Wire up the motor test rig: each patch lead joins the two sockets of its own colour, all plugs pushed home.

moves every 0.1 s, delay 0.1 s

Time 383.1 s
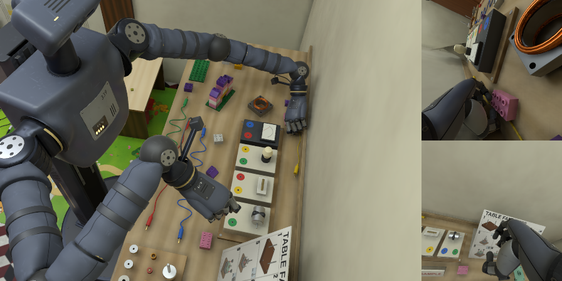C555 R509698341511598518586500448017t517524606i517570607m506544574r490540566l478539560e436674288 L591779457543586474552500585010t518471606i518436607m507456574r490460566l479461559e513717499

Lt499496500i500505500
hold
Lt500496500
Li500504501
L503504502i500504501
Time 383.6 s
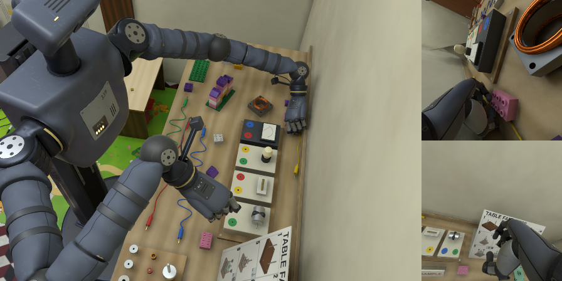C555 R509698341511598518586500448017t517524606i517570607m506544574r490540566l478539560e436674288 L591780457543586474553500585004t517467606i518440607m507456574r490460566l479461559e513717499

Lt500498500i500504501
Lt500497500i500505500
Lt500497500
Lt500497500i500505500
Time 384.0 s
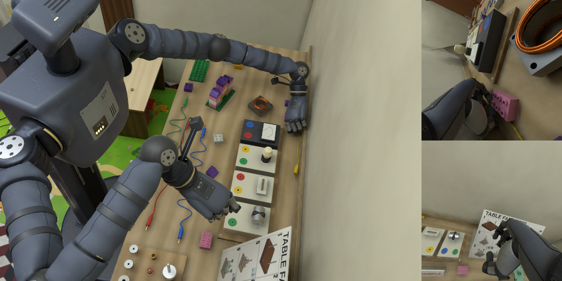C555 R509698341511598518586500448017t517524606i517570607m506544574r490540566l478539560e436674288 L591779457543586474553500585000t517464606i519445607m507456574r490460566l479461559e513717499

Lt500497500i500504500
Li500504500
Lt500496500i500504500
Lt500496500
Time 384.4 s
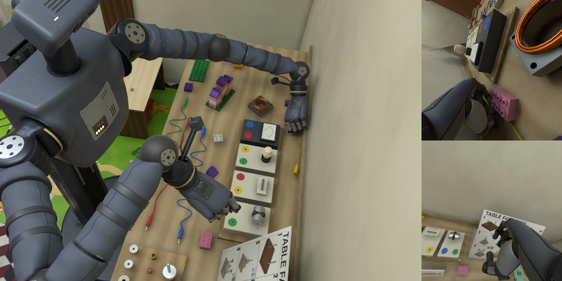C555 R509698341511598518586500448017t517524606i517570607m506544574r490540566l478539560e436674288 L591779457543586474553500585000t517462606i519448607m507456574r490460566l479461559e513717499

Lt500495500i501504499
Lt500499499i500502499
Lt501493495i501508495m500500499r500500498l500500499
Lt502487491i503513491m500500497r500500497l500500497
